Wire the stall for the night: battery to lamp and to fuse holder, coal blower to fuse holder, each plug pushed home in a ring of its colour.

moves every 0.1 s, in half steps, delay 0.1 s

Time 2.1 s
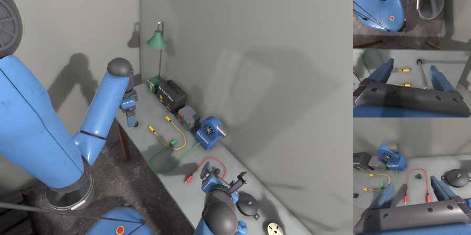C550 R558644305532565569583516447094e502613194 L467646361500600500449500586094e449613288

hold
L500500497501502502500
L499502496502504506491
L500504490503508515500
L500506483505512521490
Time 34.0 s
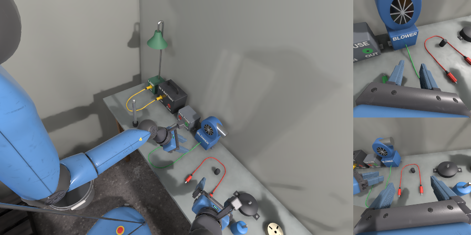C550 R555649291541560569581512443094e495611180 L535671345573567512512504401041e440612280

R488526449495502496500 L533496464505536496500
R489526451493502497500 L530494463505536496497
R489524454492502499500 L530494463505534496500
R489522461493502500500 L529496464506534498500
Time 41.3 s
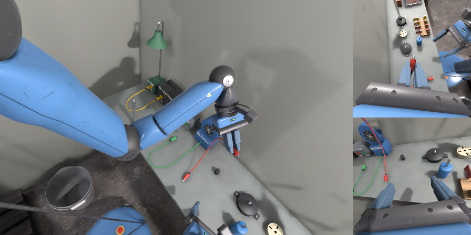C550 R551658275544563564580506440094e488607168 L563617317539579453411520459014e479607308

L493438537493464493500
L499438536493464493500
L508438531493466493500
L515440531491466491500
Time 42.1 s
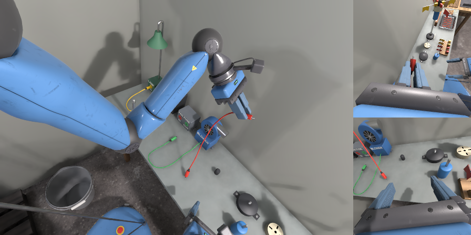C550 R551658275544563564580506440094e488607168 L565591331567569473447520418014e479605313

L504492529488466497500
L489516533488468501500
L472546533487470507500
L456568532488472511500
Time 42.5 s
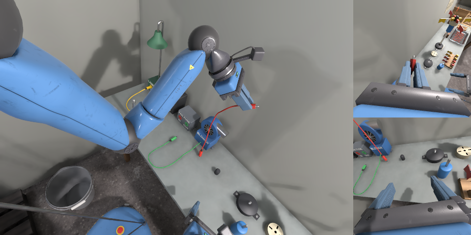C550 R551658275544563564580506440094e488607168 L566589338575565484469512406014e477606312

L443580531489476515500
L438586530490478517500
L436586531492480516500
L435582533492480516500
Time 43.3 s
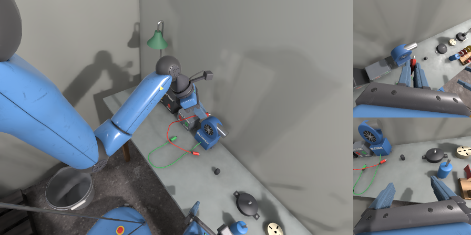C550 R551658275544563564580506440094e488607168 L540623353563578499504496400014e456613299

L428552567497474510500
L430550570499472508500
L431550572497472507500
L436554571495472506500
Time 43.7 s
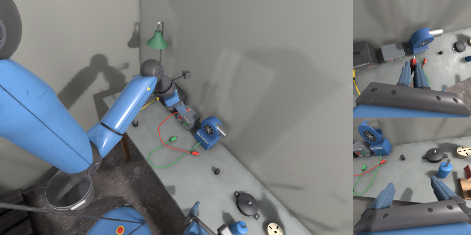C550 R551658275544563564580506440094e488607168 L524635368557582509524494403014e453613297

L443562568492474506500
L451570565490476507500
L458578565489476505500
L465582560486476505500
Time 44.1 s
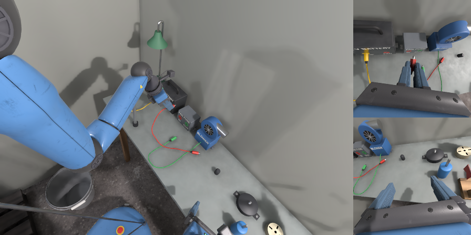C550 R551658275544563564580506440094e488607168 L511649383551585514543489410014e453613301

L469582557486478505500
L474580553486480505500
L487566544488484504500
L499546536491488504500
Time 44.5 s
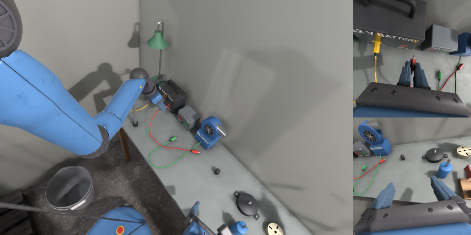C550 R551658275544563564580506440094e488607168 L504667395546588512557481420014e455611311

L505524524
L508508511
L507500503500498500500
hold
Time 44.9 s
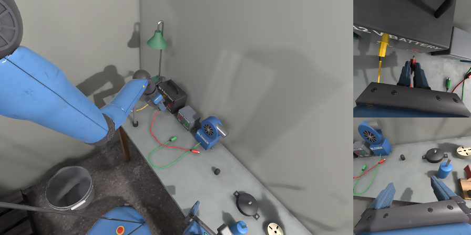C550 R551658275544563564580506440094e488607168 L504674401543589511562479424014e457609318

hold
hold
L504500505500502500500
L509500509
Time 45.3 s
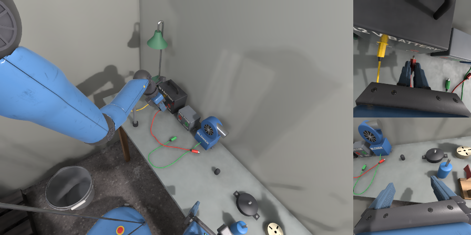C550 R551658275544563564580506440094e488607168 L505674401543589511563479425014e457609318

L510500507
L507498507
L507498507
L507498507
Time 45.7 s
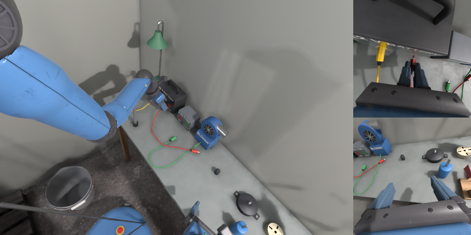C550 R551658275544563564580506440094e488607168 L506674403543589511562479424014e458608321

L507500507
L511498509
L514498512502500499500
L516498515
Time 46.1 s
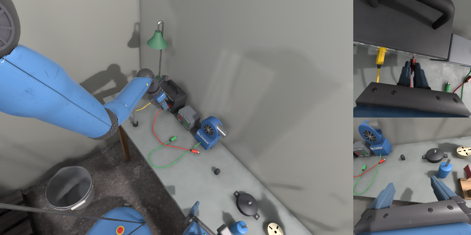C550 R550658275544563564580506440094e488607168 L507674403543590510562479425014e459607322

L519498516
L521498519
L524498522
R505502504498500501500 L521498519
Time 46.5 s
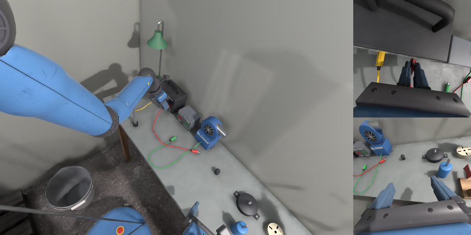C550 R550658274544563564580506440094e488607168 L509674404542590510562479425014e460606324

L521496519
L518496519
L511496512
L504498505
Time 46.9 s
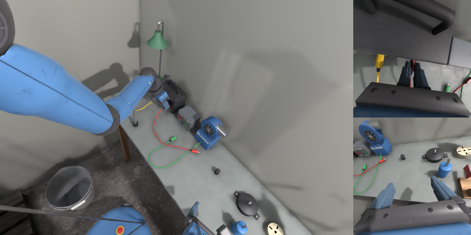C550 R550658274544563564580506440094e488607168 L509674405542590509562479425014e461606325

L505498504
L505498504
hold
hold
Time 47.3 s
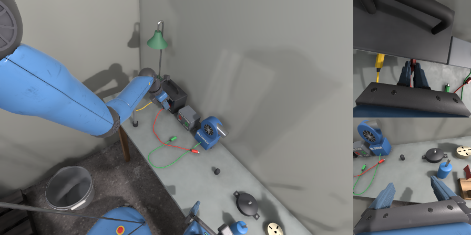C550 R551658275544564564579506440094e488607168 L509674405542590510562479424014e460607324

L503498500
L500498500
L499498498
hold
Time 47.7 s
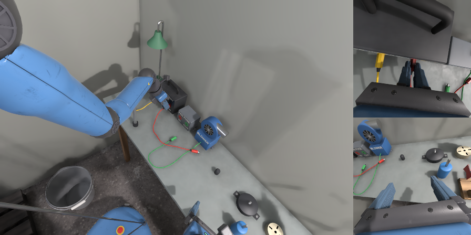C550 R551658275544564563579506440094e488607168 L509674405543590511562479424014e460607323

hold
L499498498500500500515
hold
hold
hold
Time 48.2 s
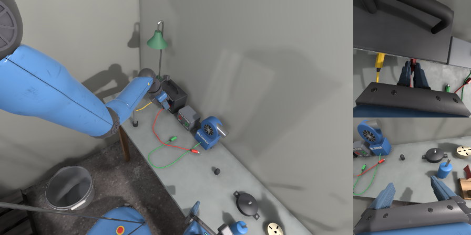C550 R551658275544564563579506440094e488607168 L509674405543590511562479424014e460607323

hold
hold
L500498500
L500498500
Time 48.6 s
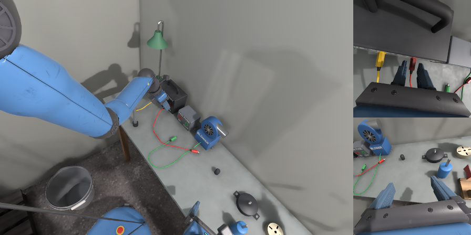C550 R551658275544564564580506440094e488607168 L508674404543589511562479424029e459607323

L493490497
L484476492
L483466483499504496500
L489462471498508494500
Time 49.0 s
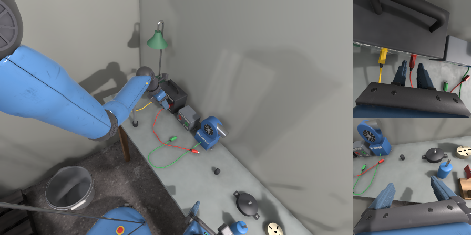C550 R551658275544564563580506440094e488607168 L506670403544589511562479424029e458608321

L501464460497514490500
L516472447495522484500
L528476443495526479500
L534478441498528480500
